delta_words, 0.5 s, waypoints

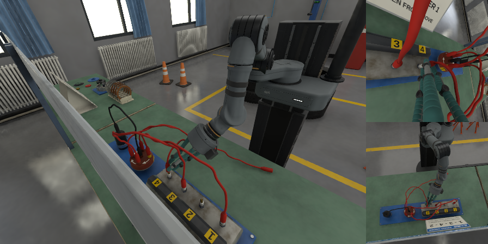R -78 502 428, -73 68 -10, -67 -74 -9, 20. Base. Camera 619, -4 57 82, 100 7 0

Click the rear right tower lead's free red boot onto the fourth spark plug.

R down 25 away 1 tipaway 0 close 19 B500500500
